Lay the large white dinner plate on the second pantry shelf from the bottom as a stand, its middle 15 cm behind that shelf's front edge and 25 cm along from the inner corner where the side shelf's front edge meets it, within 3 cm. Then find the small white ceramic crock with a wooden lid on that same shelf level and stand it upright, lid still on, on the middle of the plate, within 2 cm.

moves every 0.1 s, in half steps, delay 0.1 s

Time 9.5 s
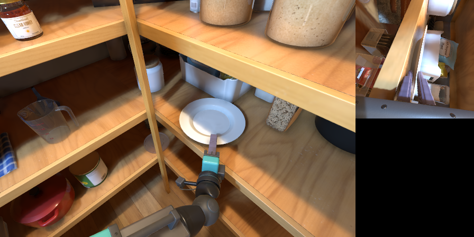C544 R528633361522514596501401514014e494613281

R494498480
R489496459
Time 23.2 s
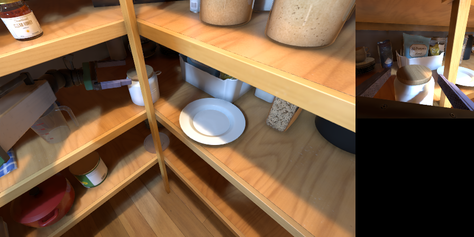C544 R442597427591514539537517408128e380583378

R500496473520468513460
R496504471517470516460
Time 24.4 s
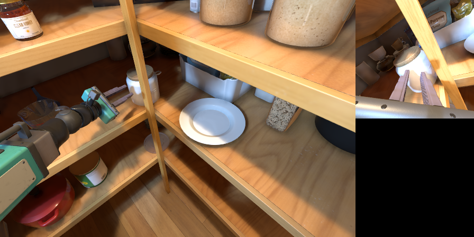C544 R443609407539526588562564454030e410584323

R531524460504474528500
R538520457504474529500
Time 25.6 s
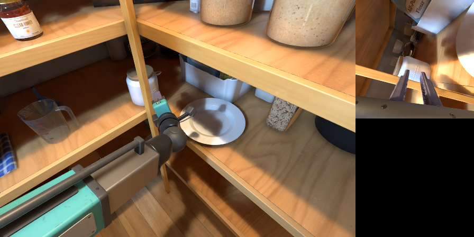C544 R477612401473518595526596489030e478592314

R516488587505482522500
R506488593505482522500
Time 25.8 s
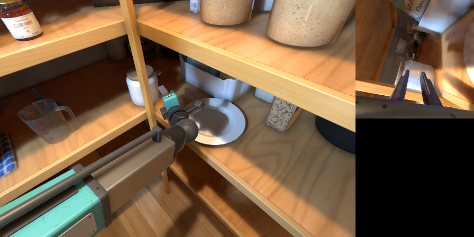C544 R479610410465513593519598493030e487594324

R497490598506480520500
R493492599506482520500
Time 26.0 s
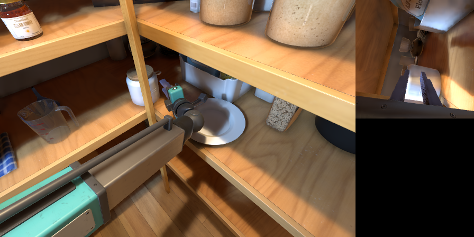C544 R479609420457509590511599496030e493596335

R490494584504486517500
R489496561503490513500
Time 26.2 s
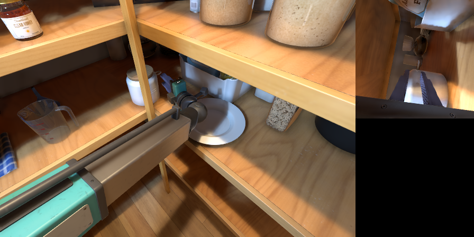C544 R478608430451504587504600498030e497599347

R493498531503494507500
hold
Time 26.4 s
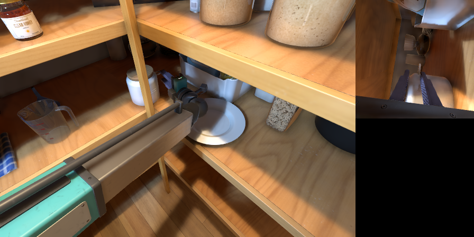C544 R477608436448501585500600499030e499601355

hold
hold
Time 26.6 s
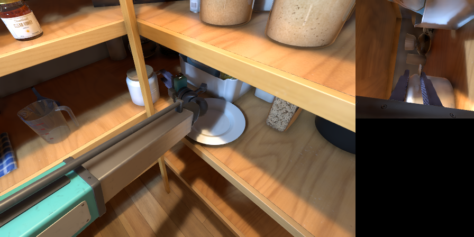C544 R477608436447500585500600500030e500602357

R493506513
R484514527500498500500
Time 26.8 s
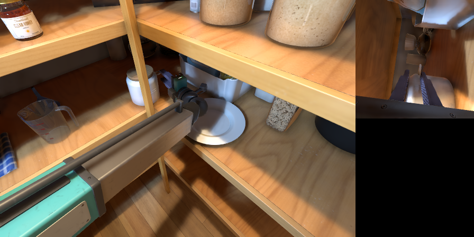C544 R477608436448500585500600500030e499601357

R474520543
R470520553500498500500
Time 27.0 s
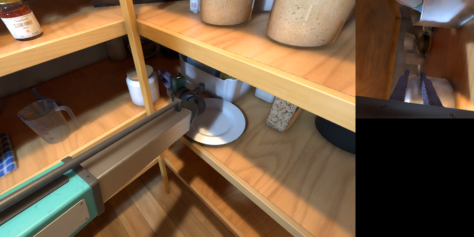C544 R474610440447500585500600500030e498603360

R468514552
R474506543
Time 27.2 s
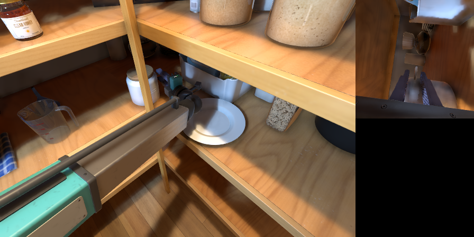C544 R471612446446500584500600500030e496605365

R478502534
R480500526
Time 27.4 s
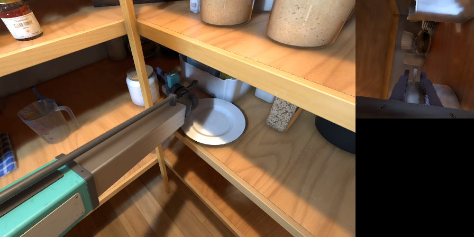C544 R468612450446500584500600500030e494606370

R481500520
R479500514
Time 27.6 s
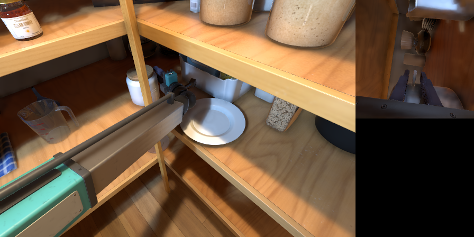C544 R466613453446500584500600500030e492606372

R484500509
hold
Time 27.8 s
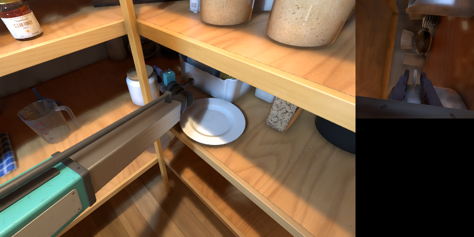C544 R464613454446500584500600500030e490606374

hold
R500500500500500500470
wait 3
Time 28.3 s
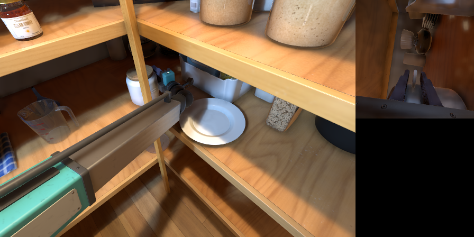C544 R464613454446500584500600500030e489606374

hold
hold
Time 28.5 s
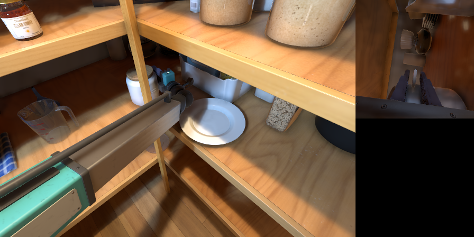C544 R464613454446500584500600500018e489606374

hold
hold
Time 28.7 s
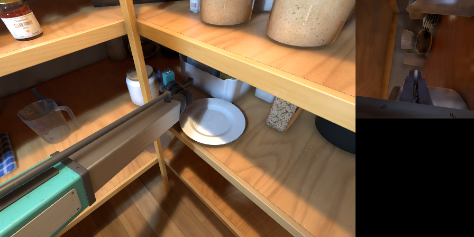C544 R464612454446500584500600500007e489606374

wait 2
R500490500
R500478500
R500464500
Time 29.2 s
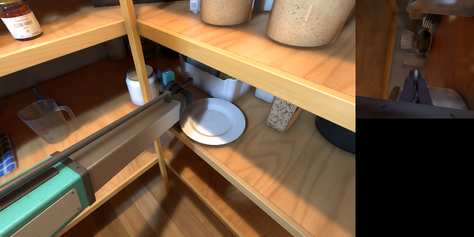C544 R464612454446500584500600500007e489605374

R500460498
R500472498497500505500
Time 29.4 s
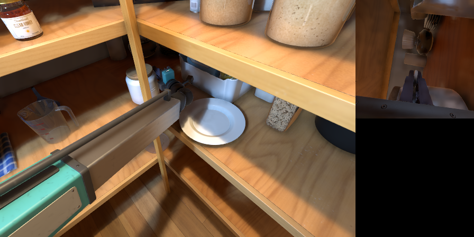C544 R464609454446500584502600501007e489603374

hold
hold
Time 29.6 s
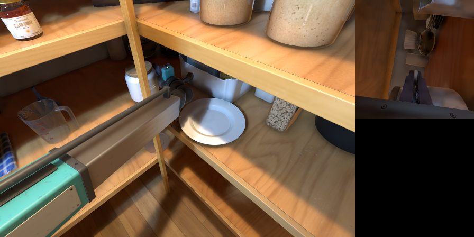C544 R464606454446500584501600501007e489600374

hold
R498494498497500505500
hold
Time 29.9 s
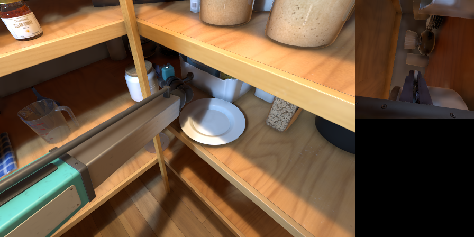C544 R464606454446500584501600501007e489600374

R511494498
R529494496497504503500
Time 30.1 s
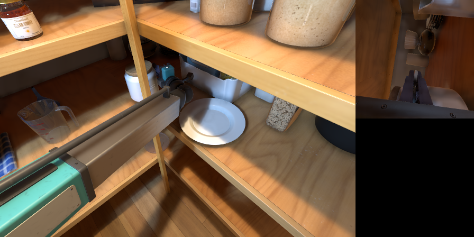C544 R464606454446500584500600500007e489600374

R557492492495510503500
R582488483495516503500
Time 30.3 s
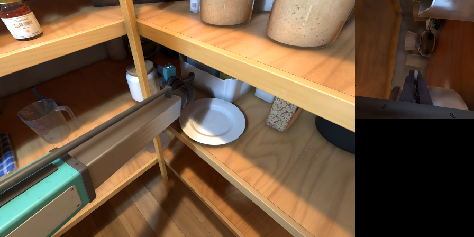C544 R467606454447500585500600500007e491600373

R599484470497518503500
R606484458499518504500
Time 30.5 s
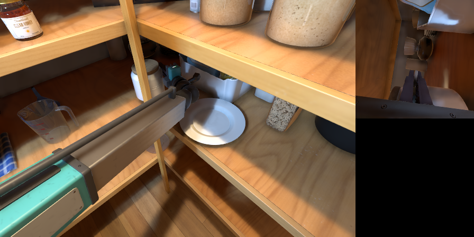C544 R475605453452501588501600500007e495599371

R602486447497518503500
R596486435497518505500
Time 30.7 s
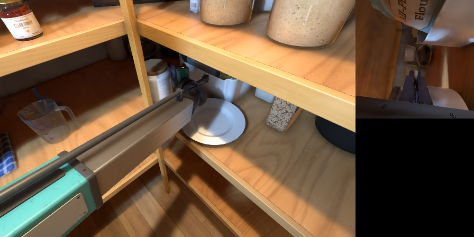C544 R486604449458500591501600500007e502598365

R592486428497518505500
R590488426499518504500
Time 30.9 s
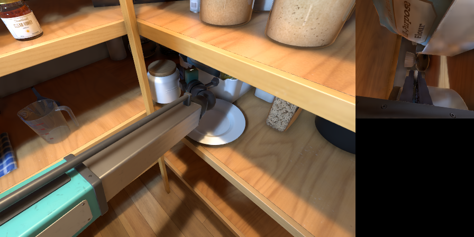C544 R497603442464501593500600499007e507597357

R588490425499518504500
R587492423499518504500
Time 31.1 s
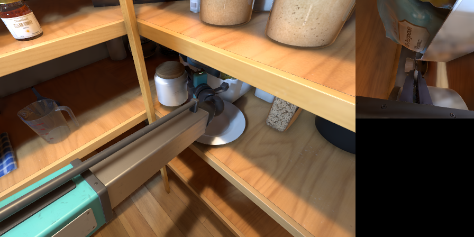C544 R507602434470501595500600499007e512596349

R585492420497516503500
R585494420497516503500
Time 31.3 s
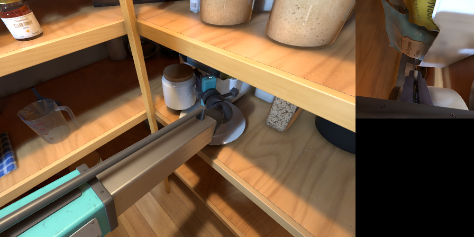C544 R516601426476500597500600500007e516595340

R587496421499516504500
R587498421499518504500
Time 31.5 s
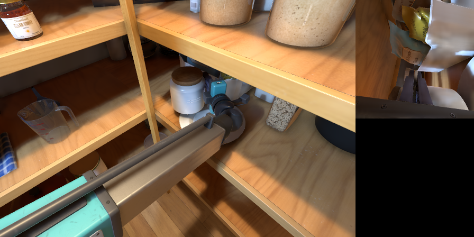C544 R525601418481501598501600499007e521594332

R580504425499516504500
R570514431499514504500
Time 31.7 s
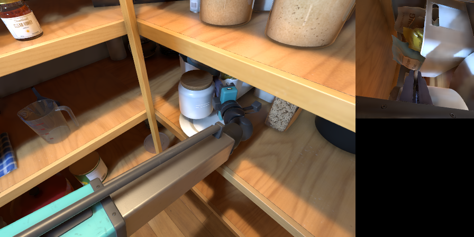C544 R535601409488501599501600499007e525595324

R552526450499510504500
R528532475499506506500
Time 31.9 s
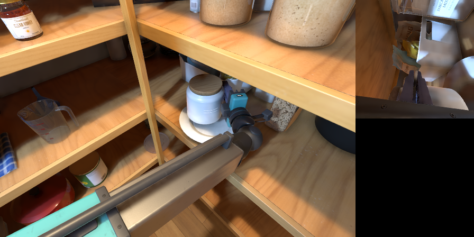C544 R543603402493501600501600499007e529596317

R508532493
R498528500
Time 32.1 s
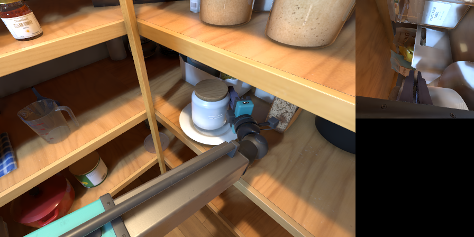C544 R546607399495501600501600499007e530599314

R498516500
hold
